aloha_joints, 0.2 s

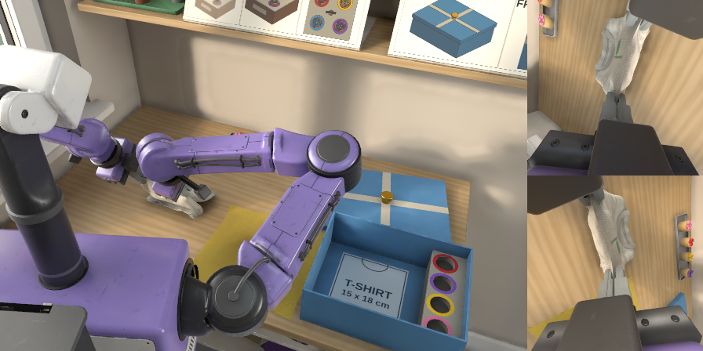R joints 117 37 77 128 -71 -99 52, 450 -76 108, 52 -4 -85, 80 -33 50, 5. L joints 167 -4 25 121 10 -17 -81, 486 37 108, 45 -27 -85, -84 19 -50, 5. Torso joints 566. Base. Camera -364 -311 841, 77 4 -64, 7 -100 1
[2.920, -0.077, 0.443, 2.104, 0.173, -0.299, -1.412, 0.05, 2.050, 0.644, 1.351, 2.227, -1.243, -1.732, 0.903, 0.05, 0.566, 0.000, 0.000, 0.000]

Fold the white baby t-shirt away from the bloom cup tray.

[2.947, -0.053, 0.450, 2.169, 0.167, -0.286, -1.419, 0.00, 2.048, 0.627, 1.357, 2.265, -1.220, -1.744, 0.960, 0.00, 0.566, 0.000, 0.000, -0.001]
